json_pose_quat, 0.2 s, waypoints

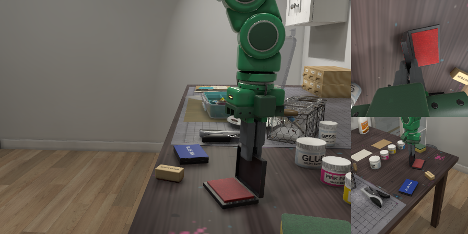R 810 -25 831, -2 0 -100, -94 -34 2, 8. Camera 718 -626 1036, -8 97 -22, 100 9 0
{"arm": {"position": [0.810, -0.025, 0.831], "rotation": [0.006, 0.820, -0.573, -0.009], "gripper": 0.008}}

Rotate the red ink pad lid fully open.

{"arm": {"position": [0.818, -0.022, 0.830], "rotation": [0.056, 0.818, -0.571, -0.041], "gripper": 0.005}}
